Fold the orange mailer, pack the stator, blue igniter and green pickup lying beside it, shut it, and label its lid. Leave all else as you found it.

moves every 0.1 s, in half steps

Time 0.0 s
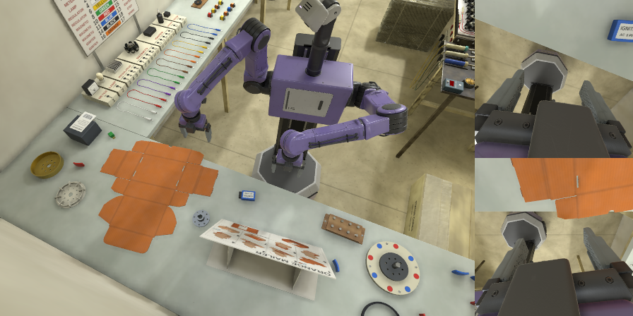C558 R449729419500600500403500523094e510647471 L542748386500600500403500523094e624681399

hold
R500494500 L500494500
R500480500e500482500 L500480500e500482500
R500462500e500464500 L500462500e500464500
R500450500e500450500 L500450500e500450500
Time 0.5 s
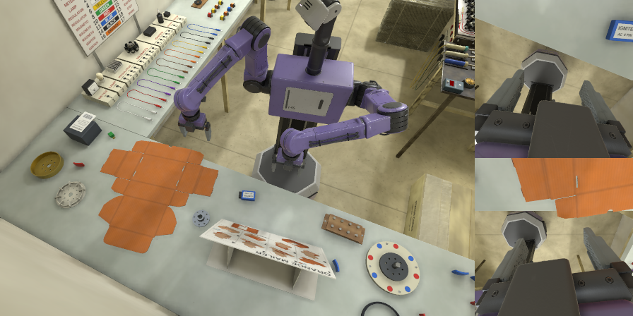C558 R449726419500600500403500523094e510644471 L542745386500600500403500523094e624678399

R502452502e500448500 L500452502e500450500
R502464500e500458498 L500462500e500460498
R500480500 Le500478498
hold
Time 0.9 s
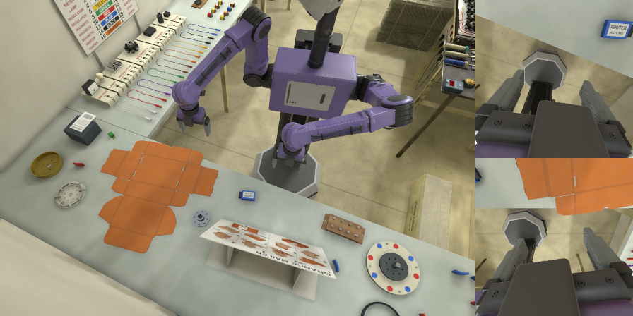C558 R450719419500600500403500523094e510637471 L542738386500600500403500523094e624670399

R500500500
hold
hold
hold
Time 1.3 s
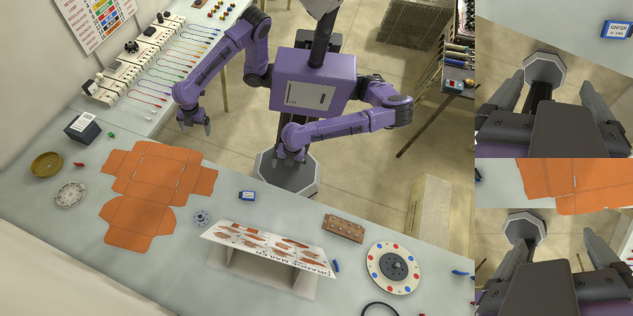C558 R450719419500600500403500523094e510637471 L542738386500600500403500523094e624670399

L500500496496500502500
L497500484490498505500
L492498471482494507500
L486494453475492512500
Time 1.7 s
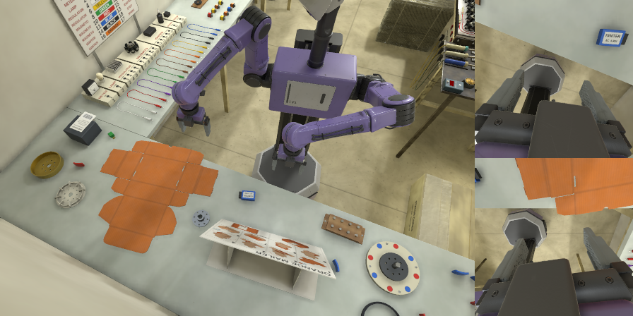C558 R450719419500600500403500523094e510636471 L541738382497600493402498521094e624670399

L479488439467490517500
L472480426458490525500
L464470418452492532500
L456454415447494540500
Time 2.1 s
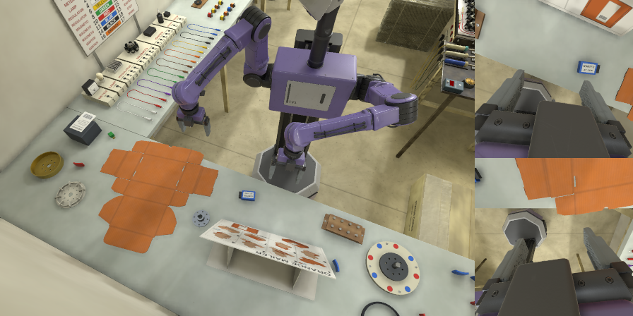C558 R450719419500600500403500523094e510636471 L535734369483593468402488518094e626669399

L446436418445498546500
L436418429446504554500
L428402447446512560500e527490506
L422390472451522566500e531488508
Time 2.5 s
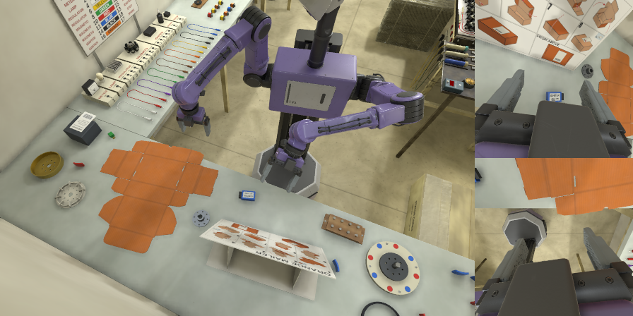C558 R450719419500600500403500523094e510637471 L524720357454567442411464528094e630668400

L422386504459534567500e533488510
L432390535471542566500e541490507
L452402558487546561500e549494508
L474418576502550552500e555496508
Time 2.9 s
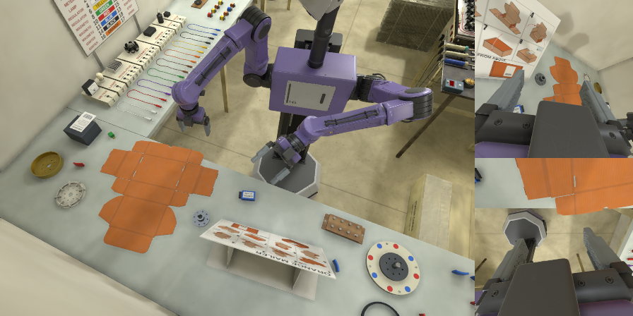C558 R450719419500600500403500523094e510637471 L513701363420533449441440554094e637665401

L493436593513556543500e561500509
L510456608522560530500e563502511
L527482618527560514500e563504511
L543508623530560498500e561506513
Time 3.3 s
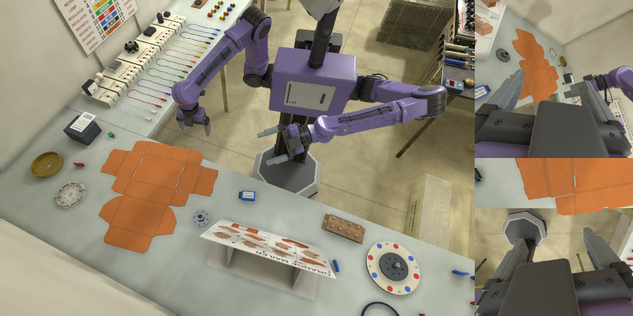C558 R450719419500600500403500523094e510637471 L515694382404523484472425560094e647665403

L561530624531558486500e561506515
L583558616532552468500e561508517
L602578605528544452500e562510519
L613588584524534442500e556510520
